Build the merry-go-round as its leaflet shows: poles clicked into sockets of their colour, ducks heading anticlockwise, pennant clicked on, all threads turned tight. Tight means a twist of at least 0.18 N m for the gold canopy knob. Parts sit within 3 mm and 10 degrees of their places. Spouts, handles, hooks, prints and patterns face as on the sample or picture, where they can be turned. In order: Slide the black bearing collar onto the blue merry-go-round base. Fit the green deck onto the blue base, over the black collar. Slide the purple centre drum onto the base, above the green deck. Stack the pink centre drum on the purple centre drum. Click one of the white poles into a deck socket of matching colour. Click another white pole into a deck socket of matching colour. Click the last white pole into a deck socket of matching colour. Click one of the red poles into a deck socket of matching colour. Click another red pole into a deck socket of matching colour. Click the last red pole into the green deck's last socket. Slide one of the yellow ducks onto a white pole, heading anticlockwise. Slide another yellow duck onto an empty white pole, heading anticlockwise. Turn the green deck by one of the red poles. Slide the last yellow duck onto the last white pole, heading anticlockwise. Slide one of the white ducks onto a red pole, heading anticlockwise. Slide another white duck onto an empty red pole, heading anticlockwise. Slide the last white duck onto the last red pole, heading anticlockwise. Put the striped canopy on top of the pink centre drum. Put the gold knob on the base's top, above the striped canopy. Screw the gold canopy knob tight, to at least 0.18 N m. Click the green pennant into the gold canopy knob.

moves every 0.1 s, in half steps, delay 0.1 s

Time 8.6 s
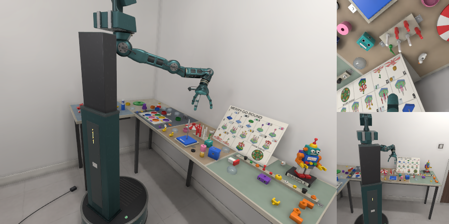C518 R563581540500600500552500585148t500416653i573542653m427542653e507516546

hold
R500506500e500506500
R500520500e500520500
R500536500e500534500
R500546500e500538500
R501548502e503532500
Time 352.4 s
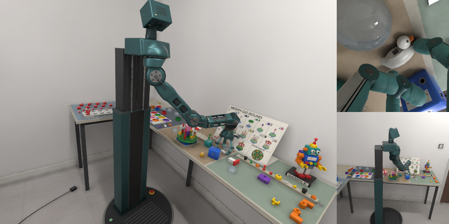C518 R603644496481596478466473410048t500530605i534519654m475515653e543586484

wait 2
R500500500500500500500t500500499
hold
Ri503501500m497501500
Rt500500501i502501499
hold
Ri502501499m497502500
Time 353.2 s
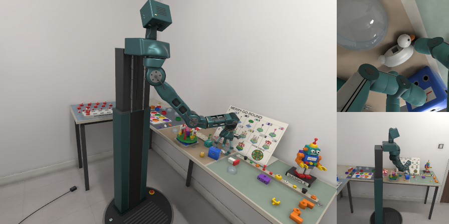C518 R602644496480596479461473412051t500530606i535520653m473516653e541587483

Ri503502500m497502500
Rt500500499i503502500m497502500
Ri503502500m497502500
Rm497502500
Rt500500501i502501500m497502500
Rt500500501m497502500
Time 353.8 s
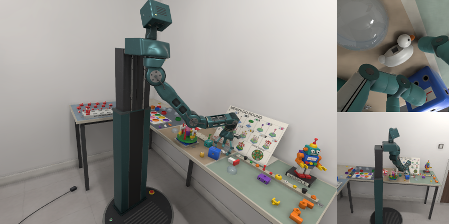C518 R602644496480596479461473412058t500530606i539523653m468519653e541587483

Rm497502500
Rm497502500
Rt500500499m497502500
R500498500m495503500
R503490500
R506482502498502499500t500500501
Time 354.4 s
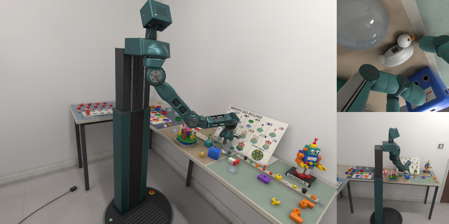C518 R602644496480596479461473412062t500530606i540523653m463522653e541587483

R512484507497504497500t500500501
R518492513497506497500
R523500514497506497500
R521508512497504497500
R514514509t500500499
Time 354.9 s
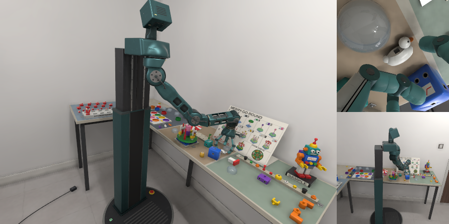C518 R606642498481596478457471414065t500530607i540523653m460523653e544584485

R505520504500502500500
R502514501
Rt500500501
Rt500500501
hold
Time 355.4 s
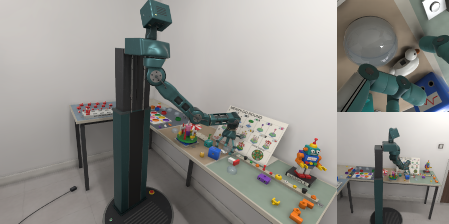C518 R608645499481595477456471415065t500530607i540523653m460523653e546582486

hold
Rt500500499
R500502500
hold
hold
Rt500500501
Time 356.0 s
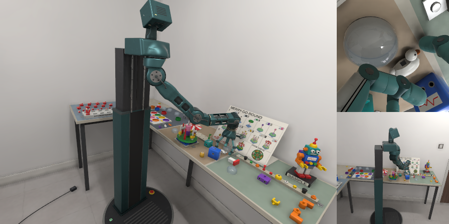C518 R608645499481595477456471415065t500530606i540523653m460523653e546582486

hold
Ri494496500m507496500
Rt500500499m506496500
Rt500499500i494496500m506496500
Ri494496500m506497500
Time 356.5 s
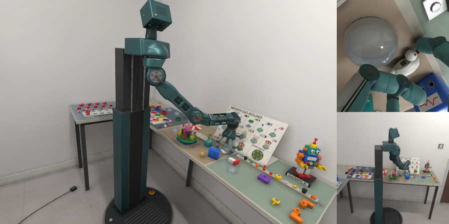C518 R608645499481595477456471415057t500530606i535520653m465520653e546582486

Ri494496500m506497500
Ri494496499
Rt500501500i493496499m503498500
Ri493496498m505497499
Rt500500499i493496498m507496498
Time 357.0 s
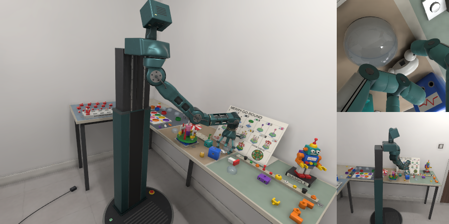C518 R608645499481595477456471415050t500529607i530517653m469518653e546582486

Ri493496498m508495498
Ri493496498
hold
Rt500500501m508495498
hold
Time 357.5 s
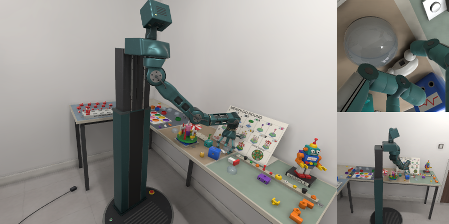C518 R608645499481595477456471415048t500529606i530517653m470517653e546582486

hold
hold
R500502500
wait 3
R500498500
R500494500
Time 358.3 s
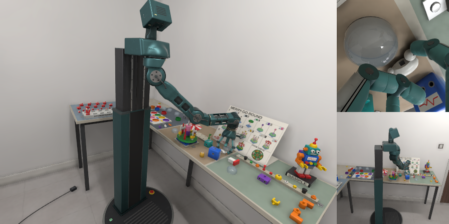C518 R608645499481595477456471415048t500529607i530517653m470517653e546582486

R500490500
R500488500
R500488500
R500490500
hold
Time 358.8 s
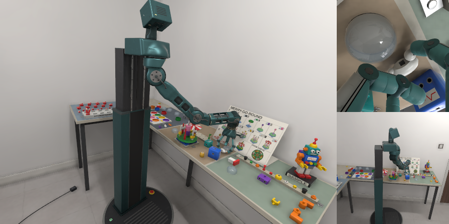C518 R608643499481595477456471415048t500529607i530517653m470517653e546582486

hold
hold
R497476500
R494452501501500498500
R489440501506498492500
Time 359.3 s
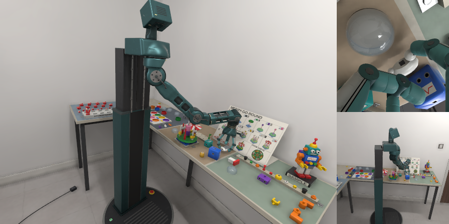C518 R608639499481596478456471415048t500529607i530517653m470517653e546582486

R483440502512496486500
R480444502518494481500
R477450502522492480500
R476456501525492476500
R476460501525492474500
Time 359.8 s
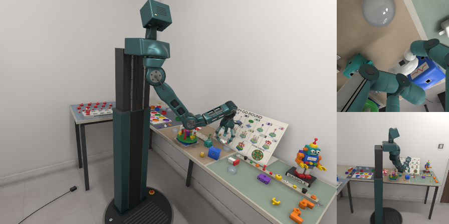C518 R603624500498600492458492410048t500529607i530517653m470517653e538591483

R476464501525492474500
R474468499526492475500
R473472501527492473500
R473474501527490473500
R472476500527490473500
